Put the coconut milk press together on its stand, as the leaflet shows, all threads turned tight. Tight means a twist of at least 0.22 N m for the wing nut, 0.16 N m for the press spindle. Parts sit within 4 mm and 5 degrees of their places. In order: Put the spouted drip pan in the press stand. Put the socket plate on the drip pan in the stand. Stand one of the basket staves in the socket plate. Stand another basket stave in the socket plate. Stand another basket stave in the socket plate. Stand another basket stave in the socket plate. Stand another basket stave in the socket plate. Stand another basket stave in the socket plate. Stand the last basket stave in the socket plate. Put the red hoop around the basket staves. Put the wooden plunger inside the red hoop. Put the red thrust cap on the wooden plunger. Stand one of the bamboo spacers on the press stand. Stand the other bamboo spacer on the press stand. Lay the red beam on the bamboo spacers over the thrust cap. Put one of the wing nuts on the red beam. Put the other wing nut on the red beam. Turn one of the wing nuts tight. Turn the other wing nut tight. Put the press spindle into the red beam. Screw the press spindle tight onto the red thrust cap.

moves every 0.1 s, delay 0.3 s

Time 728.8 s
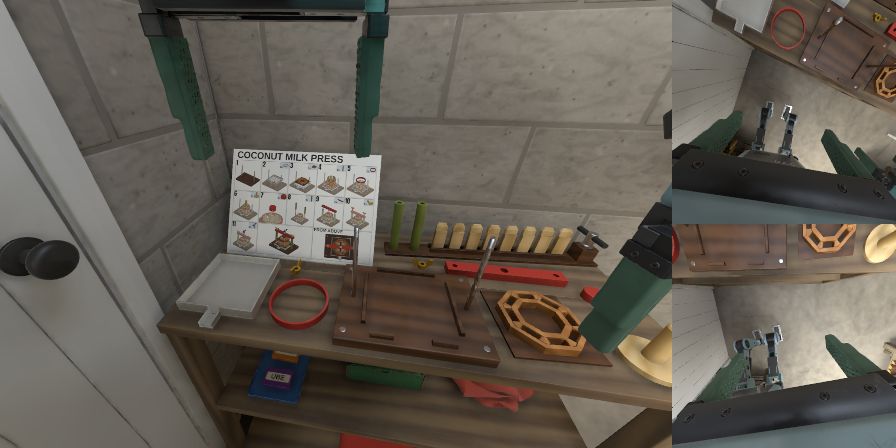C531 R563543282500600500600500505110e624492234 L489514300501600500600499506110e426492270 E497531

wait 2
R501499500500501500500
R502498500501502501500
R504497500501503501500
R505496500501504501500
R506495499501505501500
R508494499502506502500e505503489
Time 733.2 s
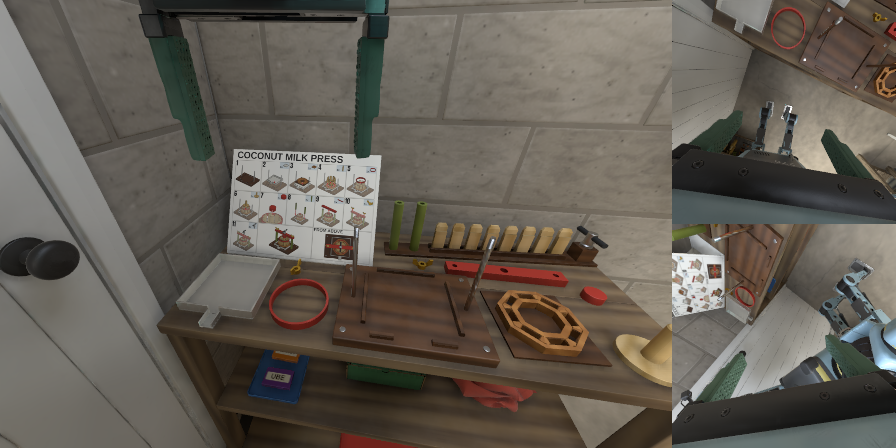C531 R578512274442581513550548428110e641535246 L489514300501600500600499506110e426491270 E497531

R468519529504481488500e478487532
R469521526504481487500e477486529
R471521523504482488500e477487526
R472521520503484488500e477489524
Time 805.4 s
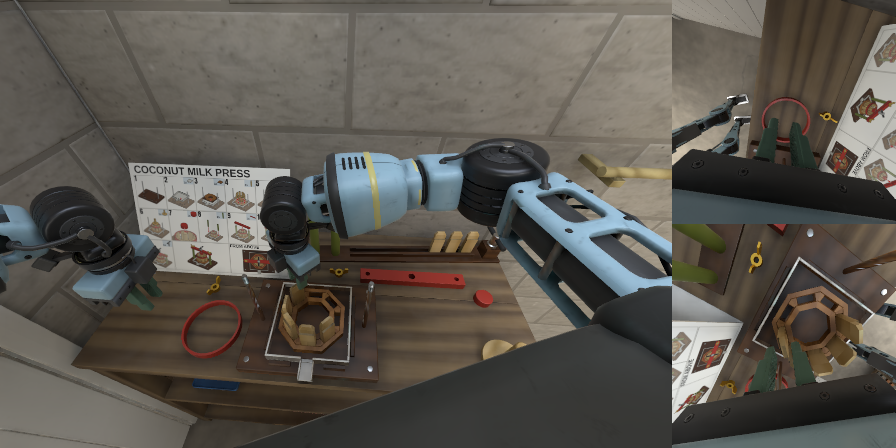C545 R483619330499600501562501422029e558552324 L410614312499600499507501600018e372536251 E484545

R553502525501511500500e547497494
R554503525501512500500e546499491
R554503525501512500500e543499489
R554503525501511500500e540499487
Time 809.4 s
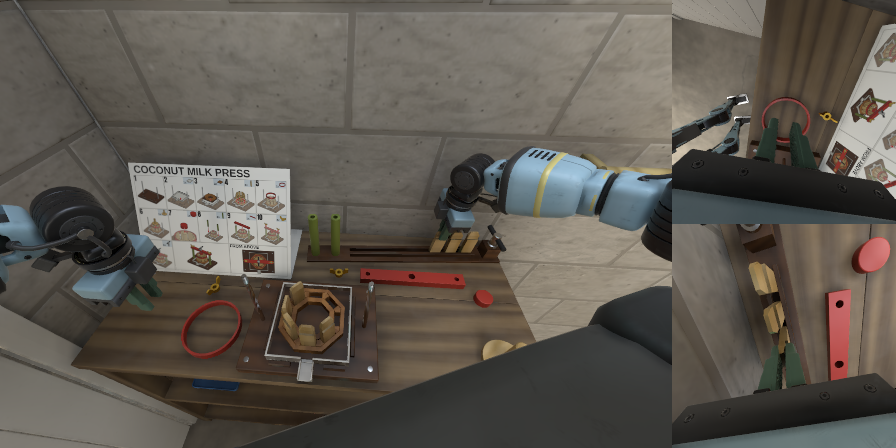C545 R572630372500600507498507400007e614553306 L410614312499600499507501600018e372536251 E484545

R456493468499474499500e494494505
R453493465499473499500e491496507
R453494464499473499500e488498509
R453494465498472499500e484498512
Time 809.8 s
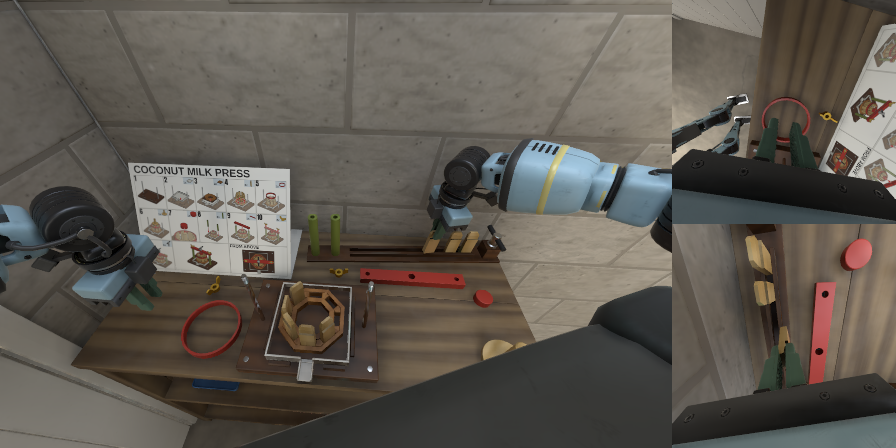C545 R561625364500600507523507403007e613550307 L410614312499600499507501600018e372536251 E484545

R453494465498472499500e480498514
R452494464498473499500e476498515
R453493465499473499500e472498516
R453493465499473499500e468498516
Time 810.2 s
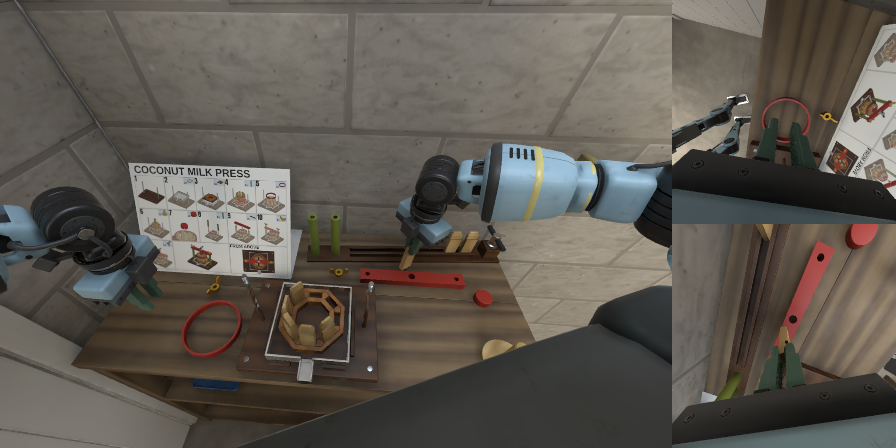C545 R540622348500600505561504421007e607550312 L410614312499600499507501600018e372536251 E484545

R454494465498473499500e464499516
R453493466498472500500e460498515
R456496467498474499500e458499514
R460496470498477499500e459499511
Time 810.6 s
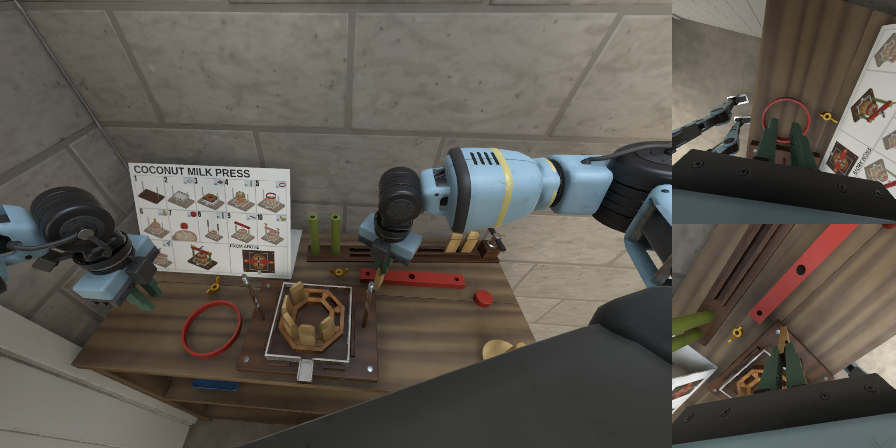C545 R519619333500600504588502452007e592549319 L410614312499600499507501600018e372536251 E484545

R473505479499484499500
R486512489499491500500
R495511495
R499503499500499501500
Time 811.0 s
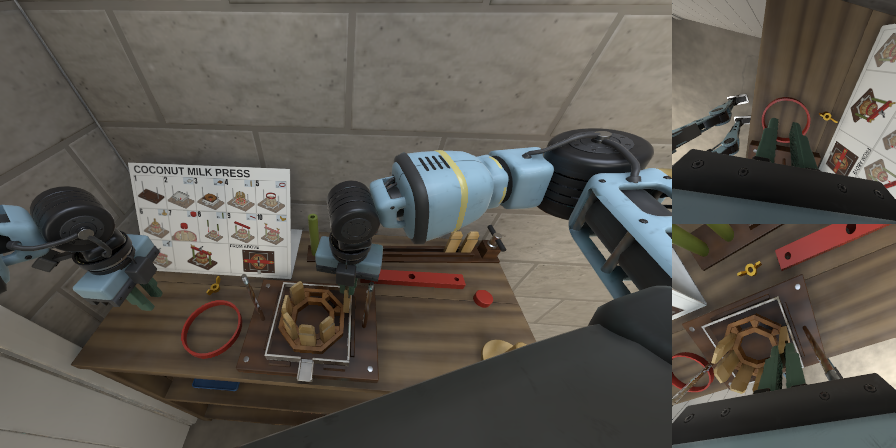C545 R501617319501600501599499487007e576549324 L410614312499600499507501600018e372536251 E484545

R500500500
hold
hold
R500502501
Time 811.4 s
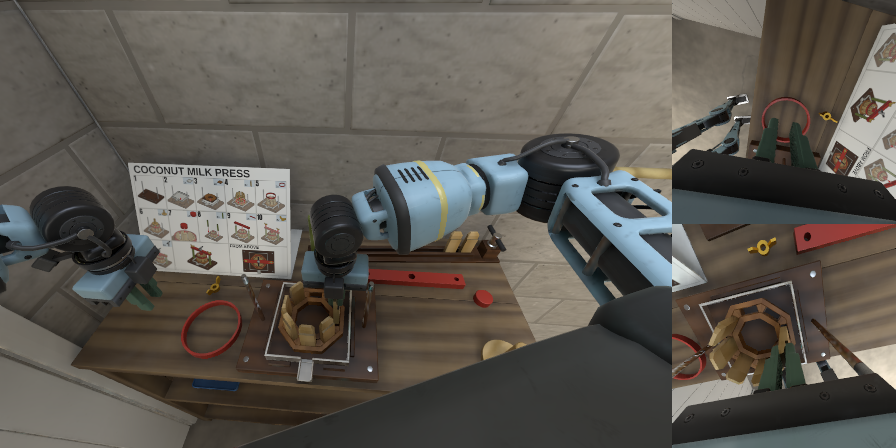C545 R499621317500600500600500493007e575550324 L410614312499600499507501600018e372536251 E484545

R500504500
R500505500500501500500
R500505500
R500505500
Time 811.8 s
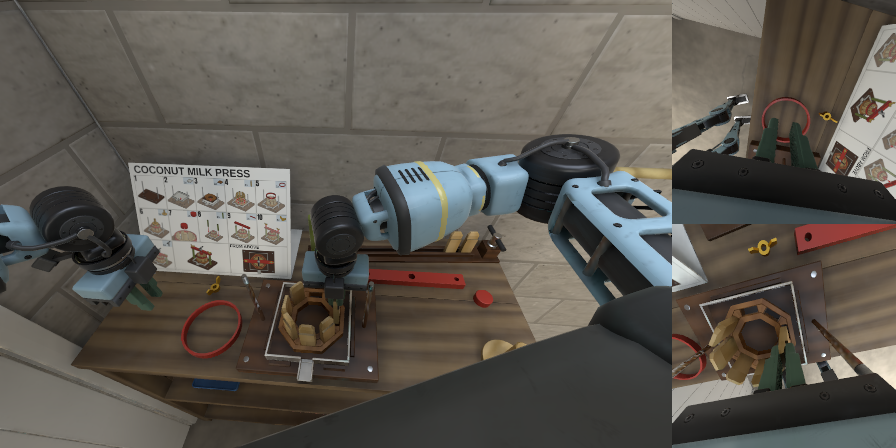C545 R499622317500600500600500492007e574551324 L410614312499600499507501600018e372536251 E484545

R500505500
R500505500
R500505500
R500505500
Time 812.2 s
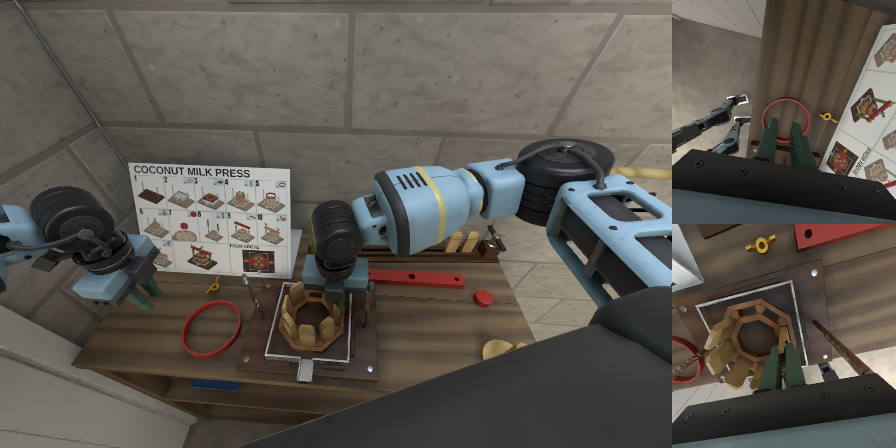C545 R499624317500600500600500492007e574552324 L410614312499600499507501600018e372536251 E484545

R500505500
R500505500
R500504500
hold
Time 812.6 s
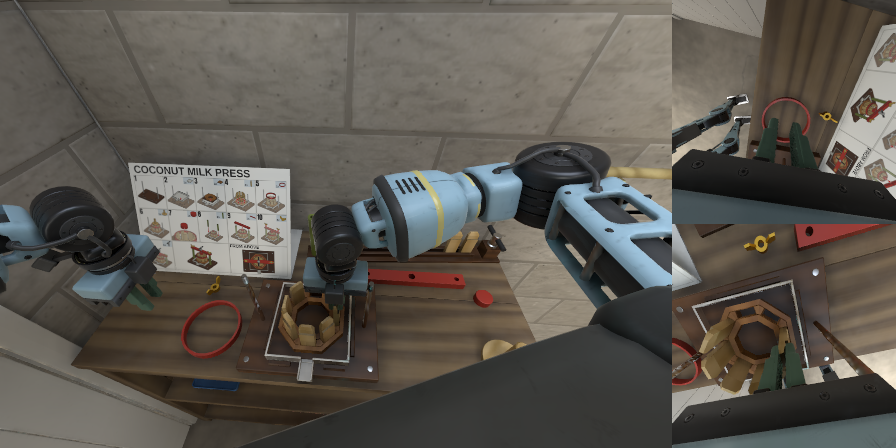C545 R499626317500600500600500491007e574554323 L410614312499600499507501600018e372536251 E484545

hold
R500501500500500499515
hold
R500500500500500500500
hold
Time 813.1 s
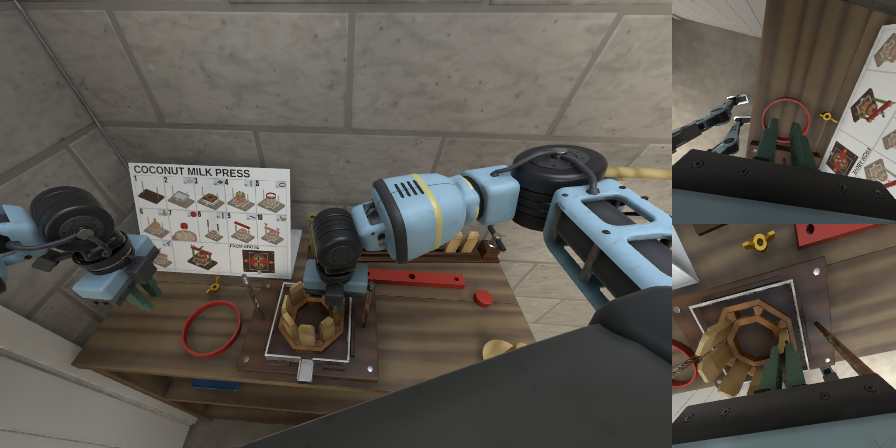C545 R499627317501600501600499491011e574554324 L410614312499600499507501600018e372536251 E484545

R500499500
R500493500
R500487501
R502483503500501500500
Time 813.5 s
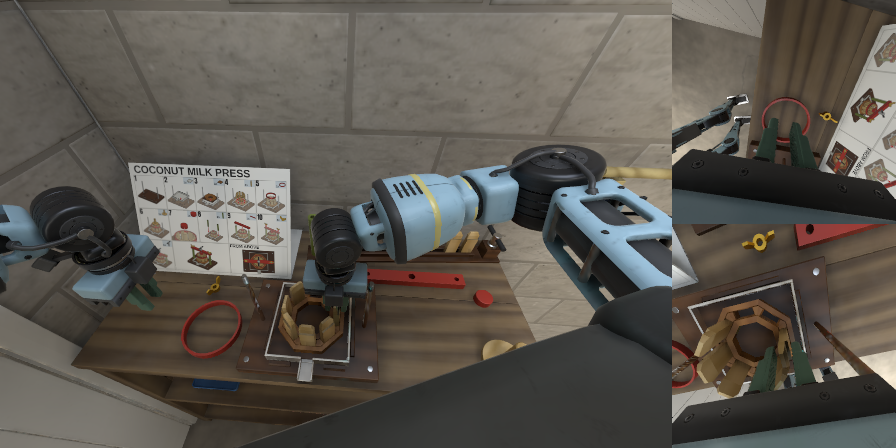C545 R499627317501600501600499491022e574554323 L410614312499600499507501600018e372536251 E484545

R507483507500504500508
R518488519501511500500e520490497
R529495531501518500500e529493494
R537500539501522501500e535497491
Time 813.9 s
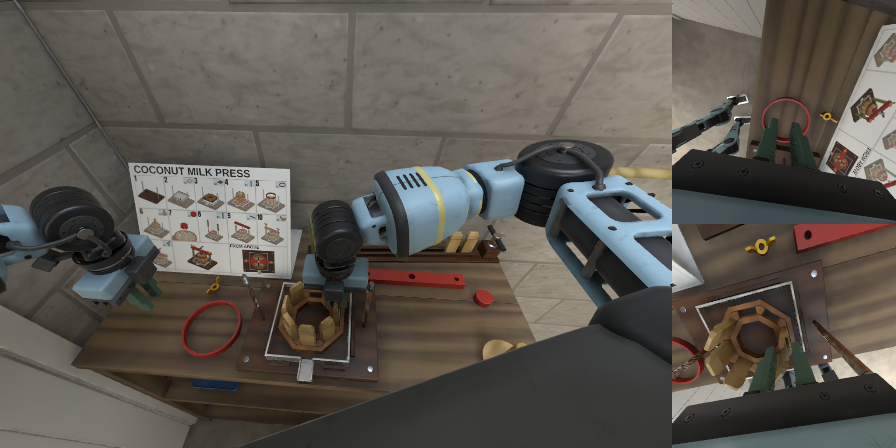C545 R500620319501600501599499489030e576551323 L410614312499600499507501600018e372536251 E484545

R540502542501524501500e534499489
R542503542501525500500e532500489
R542502541501524500500e528500489
R545503539501525501500e527501488
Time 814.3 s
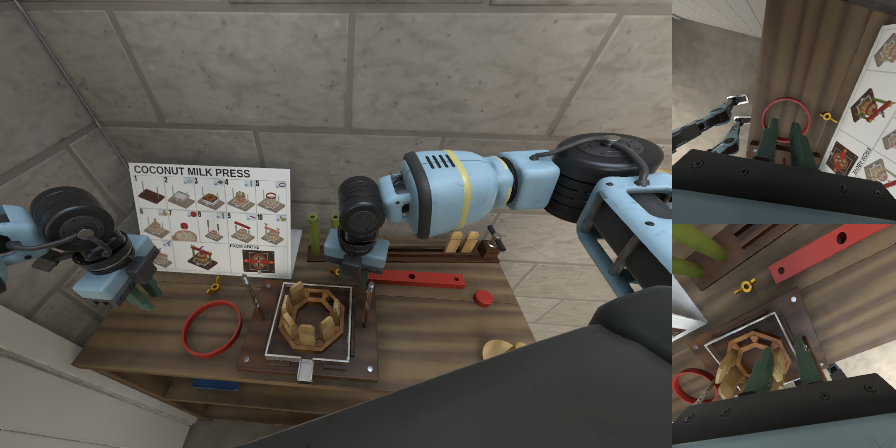C545 R513619332500600502593501463030e590549320 L410614312499600499507501600018e372536251 E484545

R547500537502525501500e527499486
R549502532501525501500e525500486
R551502530501525501500
R553503526501525500500
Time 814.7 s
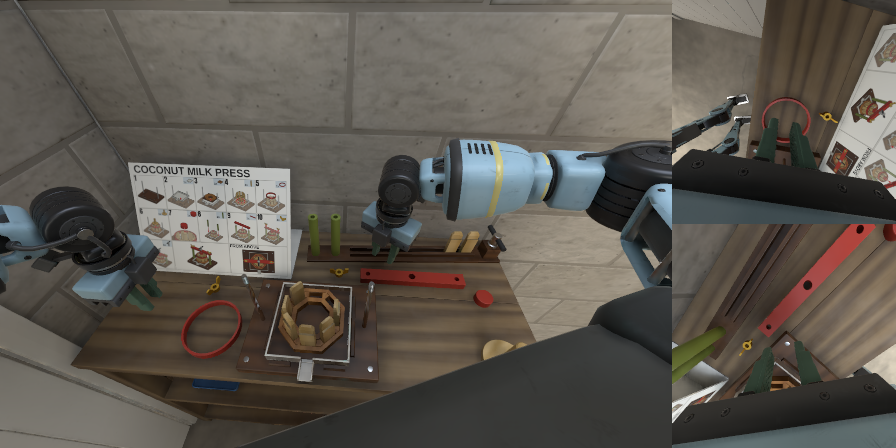C545 R532620349500600503573502431030e602549314 L410614312499600499507501600018e372536251 E484545

R554502524502525500500
R555502521502524501500
R555502520502524501500e518498485
R554504519501523501500e513498489
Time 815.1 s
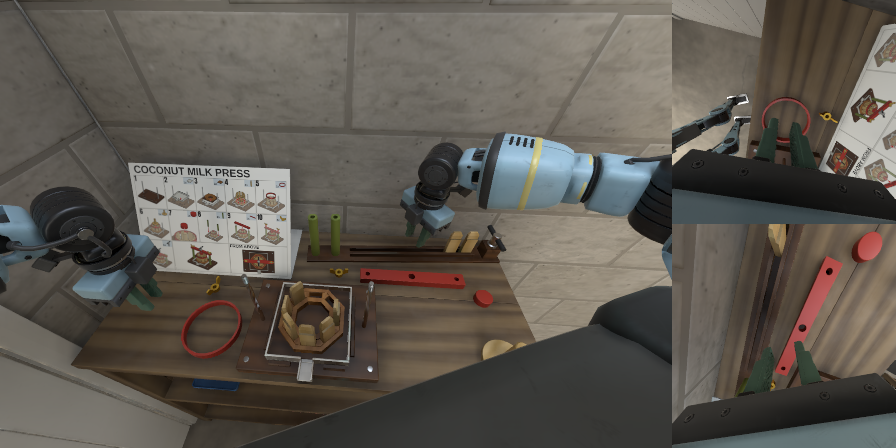C545 R555621362500600504542504409030e612550308 L410614312499600499507501600018e372536251 E484545

R547506517501520501500
R531513510501513500500
R513516505501506500500
R504512502
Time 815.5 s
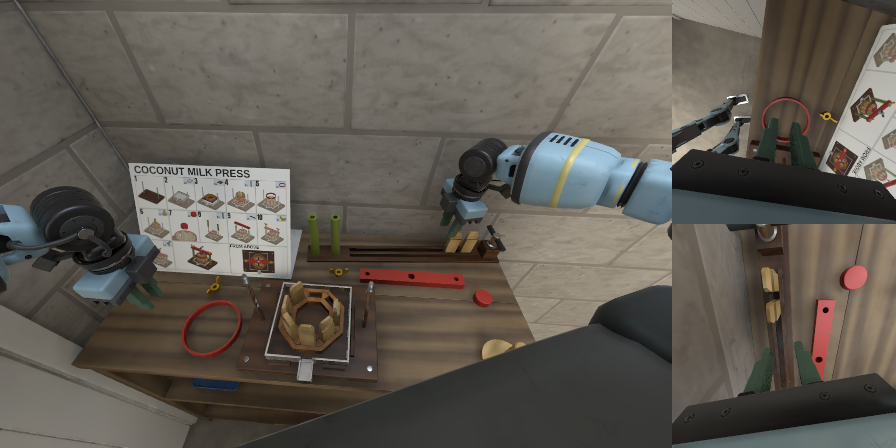C545 R578623371500600506507506400030e618550303 L410614312499600499507501600018e372536251 E484545

hold
hold
hold
R499506499
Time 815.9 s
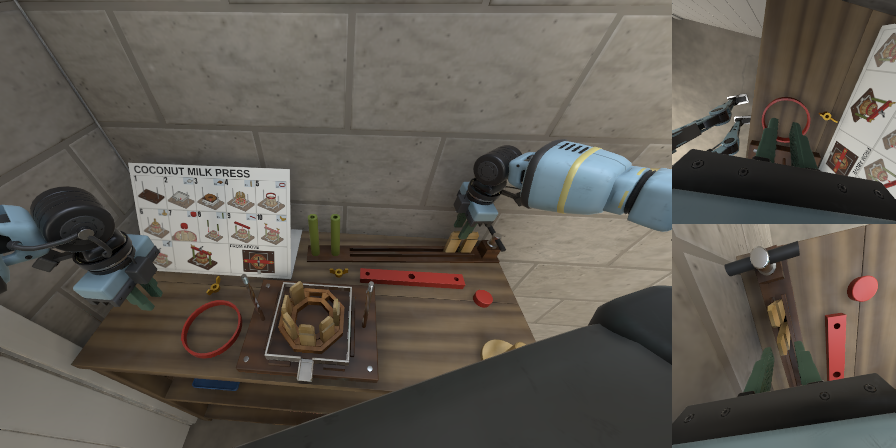C545 R584628373500600507498507400030e619552303 L410614312499600499507501600018e372536251 E484545

R499513499
R500516499
R500514500
R500509500
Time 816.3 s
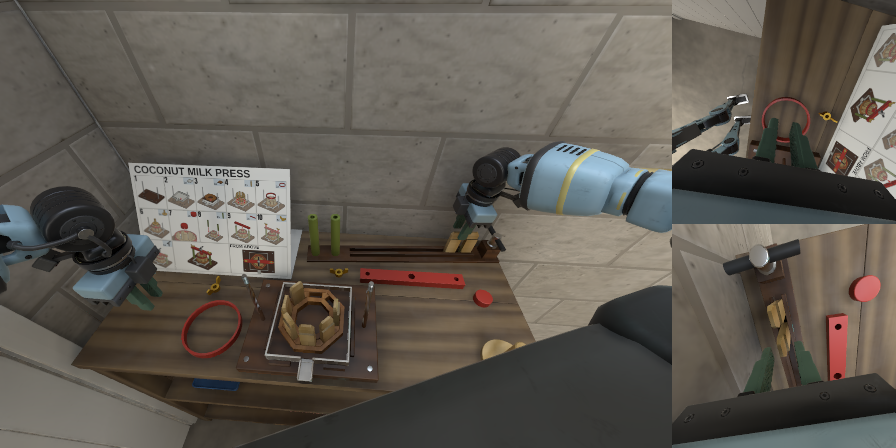C545 R584631373500600507499507400030e618553303 L410614312499600499507501600018e372536251 E484545

hold
hold
R500500500500500499470
hold
